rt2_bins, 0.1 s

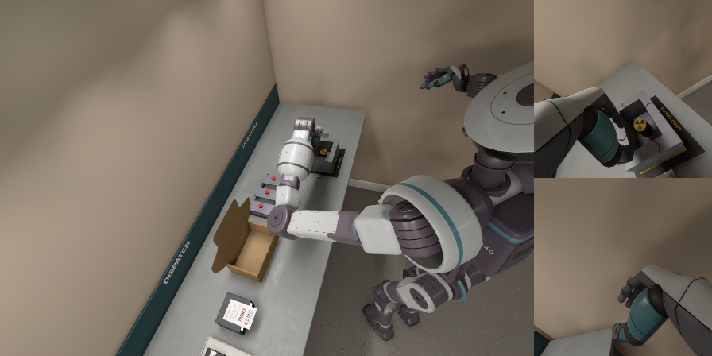R 611 -427 366, 71 45 -54, 53 -84 0, 43, tips 22 26 153, 34 90 154, 9 89 155. L 721 105 143, -3 5 -100, -72 69 6, 24, tips 21 -26 153, 22 -87 154, 9 -54 93. Base. Camera -195 592 1204, 62 -13 -77, -39 -90 -17

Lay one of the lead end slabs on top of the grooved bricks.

0 128 128 128 128 128 128 163 128 128 128 128 128 128 128 128 128 125 137 128 123 130 141 221 127 136 129 127 115 131 127 128 131 128 128 128
